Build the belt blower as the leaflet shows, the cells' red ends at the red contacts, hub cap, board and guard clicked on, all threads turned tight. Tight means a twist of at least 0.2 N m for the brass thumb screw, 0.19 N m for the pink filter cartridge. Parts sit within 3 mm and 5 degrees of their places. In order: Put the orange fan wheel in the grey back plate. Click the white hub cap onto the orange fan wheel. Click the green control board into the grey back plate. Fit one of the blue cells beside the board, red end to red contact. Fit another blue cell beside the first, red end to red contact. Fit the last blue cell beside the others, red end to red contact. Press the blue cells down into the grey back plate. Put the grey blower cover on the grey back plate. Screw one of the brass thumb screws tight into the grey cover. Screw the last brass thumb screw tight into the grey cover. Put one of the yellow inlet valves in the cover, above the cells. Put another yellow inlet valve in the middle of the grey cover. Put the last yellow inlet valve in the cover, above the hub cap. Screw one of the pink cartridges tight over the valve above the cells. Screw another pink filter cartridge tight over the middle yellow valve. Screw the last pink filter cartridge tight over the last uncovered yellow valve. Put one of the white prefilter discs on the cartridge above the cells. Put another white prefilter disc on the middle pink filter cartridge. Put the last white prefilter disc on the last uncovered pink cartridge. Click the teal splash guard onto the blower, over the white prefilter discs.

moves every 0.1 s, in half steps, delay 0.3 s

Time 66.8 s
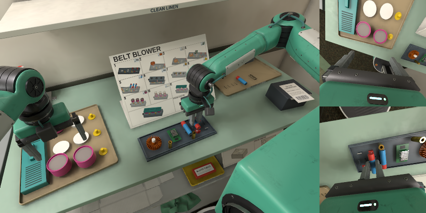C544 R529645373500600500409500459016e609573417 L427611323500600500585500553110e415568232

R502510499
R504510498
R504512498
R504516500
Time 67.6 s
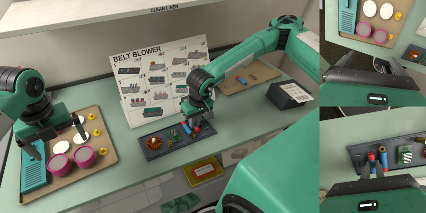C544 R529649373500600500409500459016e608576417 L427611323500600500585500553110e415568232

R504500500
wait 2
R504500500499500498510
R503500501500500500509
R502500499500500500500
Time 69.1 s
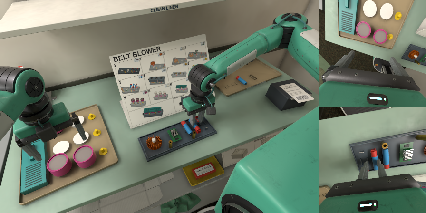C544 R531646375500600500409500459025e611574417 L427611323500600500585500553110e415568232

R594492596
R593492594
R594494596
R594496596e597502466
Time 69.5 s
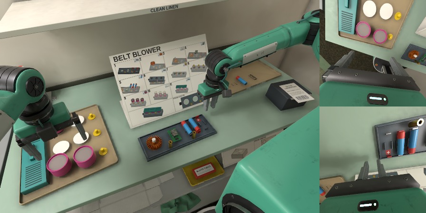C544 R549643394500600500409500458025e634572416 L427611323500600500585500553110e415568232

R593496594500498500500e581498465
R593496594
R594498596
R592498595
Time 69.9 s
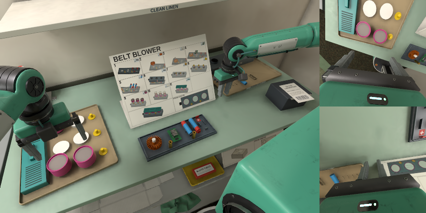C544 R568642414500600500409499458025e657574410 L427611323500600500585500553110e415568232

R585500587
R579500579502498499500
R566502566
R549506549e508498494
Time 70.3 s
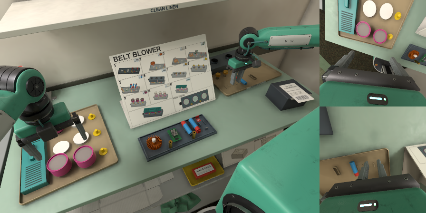C544 R585642432499600499410499457025e672575402 L427611323500600500585500553110e415568232

R528504529
R509500509
hold
hold
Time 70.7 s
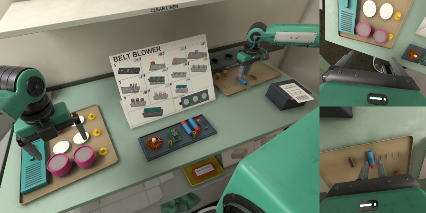C544 R599643446499600499410499457025e677576399 L427611323500600500585500553110e415568232

hold
hold
R499498498
R496498497
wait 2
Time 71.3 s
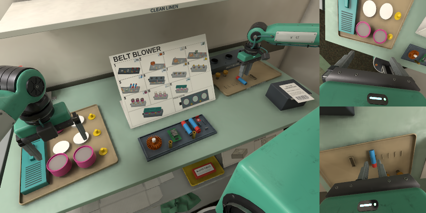C544 R600643448500600500410500457025e678576399 L427611323500600500585500553110e415568232

hold
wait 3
R504516498
R504534498
R503538496
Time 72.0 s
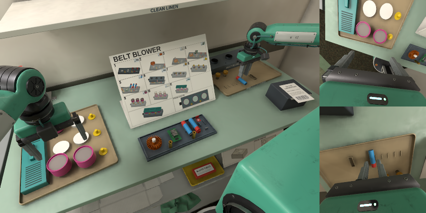C544 R599643448500600500410500457025e677576399 L427611323500600500585500553110e415568232

R501530497
R501518497
hold
hold
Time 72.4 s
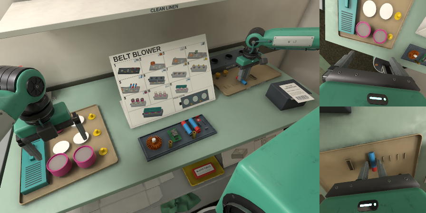C544 R600649447500600500410500457025e677577399 L427611323500600500585500553110e415568232

hold
R500498500499500498475
hold
hold
hold
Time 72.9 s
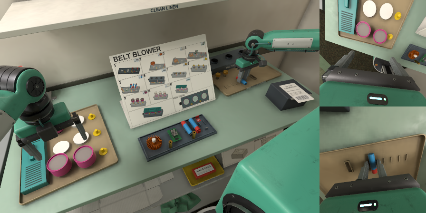C544 R600651447500600500410500457025e677578399 L427611323500600500585500553110e415568232

R499486494
R495466489
R478456473
R456462451
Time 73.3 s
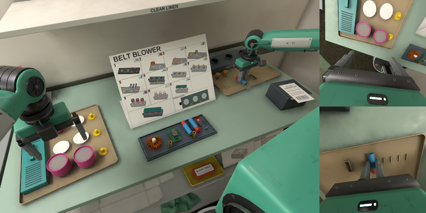C544 R599651448501600500410500457016e676578400 L427611323500600500585500553110e415568232

R436472429
R424480415e464484522
R418486407
R417488405500502500500
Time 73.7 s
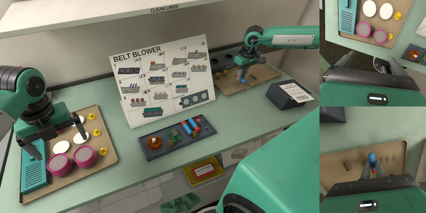C544 R593644440501600500410500457016e676576400 L427611323500600500585500553110e415568232

R417492405
R416496406
R417498405
R416498403499502503500e412492534
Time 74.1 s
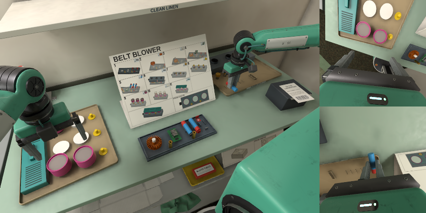C544 R576641421501600500410501457016e668574405 L427611323500600500585500553110e415568232

R417498405e404488532
R417500405e392494529
R421504407500500500500e384498523
R427506416e393498517
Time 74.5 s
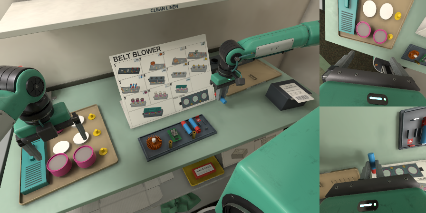C544 R559641401500600500409500458016e652573412 L427611323500600500585500553110e415568232

R438508428
R452510443
R471510463
R489506483
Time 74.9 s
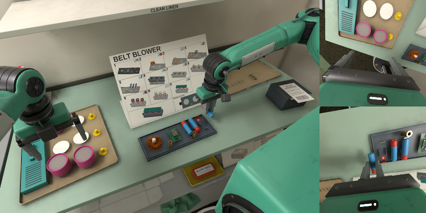C544 R542642383501600501409501458016e629571417 L427611323500600500585500553110e415568232

R500500496
hold
hold
hold
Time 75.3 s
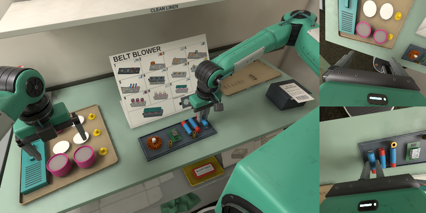C544 R537644376501600500409501458016e617572417 L427611323500600500585500553110e415568232

R503498501
R504498503
hold
R504500500
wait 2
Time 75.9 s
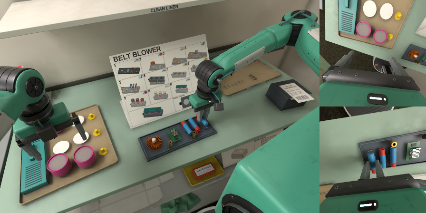C544 R537644377500600500409500458016e618572417 L427611323500600500585500553110e415568232

R502498499
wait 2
R502500499500502500500
R504504498
R504508500
R504510500
R502510499
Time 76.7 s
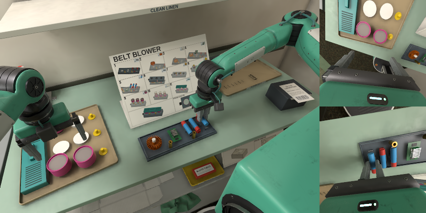C544 R537644377501600500409501459016e618573417 L427611323500600500585500553110e415568232

R502510499
R502510499
R504508500
R504510500
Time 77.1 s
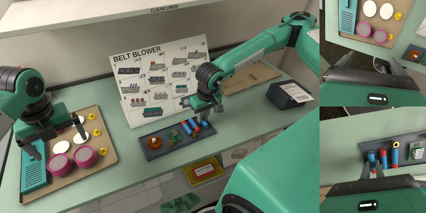C544 R537646377501600500409501459016e618574418 L427611323500600500585500553110e415568232

R504512498
R502514499
R502514499
hold
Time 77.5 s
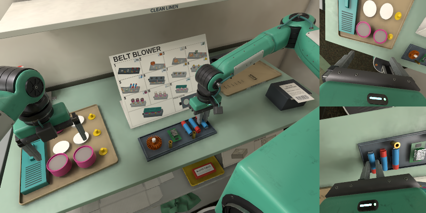C544 R537648377500600500409500459016e618575418 L427611323500600500585500553110e415568232

R503506501
R503502501
hold
hold
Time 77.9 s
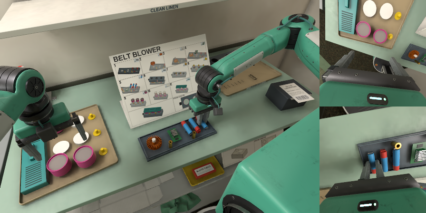C544 R537649377500600500409500459016e618576418 L427611323500600500585500553110e415568232

R502498499500500500500
hold
hold
hold
R502498499500500500510
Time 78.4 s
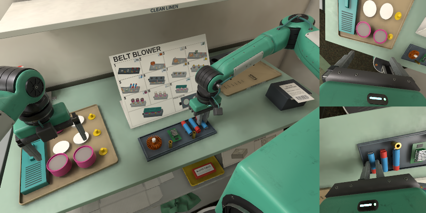C544 R537649377500600500409500459016e618576418 L427611323500600500585500553110e415568232

R502498499500500500509
hold
hold
hold
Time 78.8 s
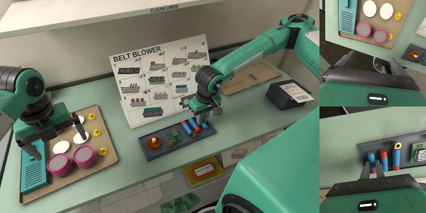C544 R537649377500600500409500459026e618576418 L427611323500600500585500553110e415568232

hold
R504486498
R501474497
R490476494499500503500
R481488489
R482502491
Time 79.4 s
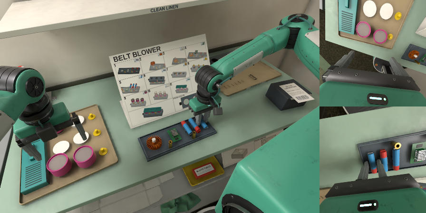C544 R537648377500600500409500459025e618575418 L427611323500600500585500553110e415568232

R491510495
R497514499
R502514499
R502518499
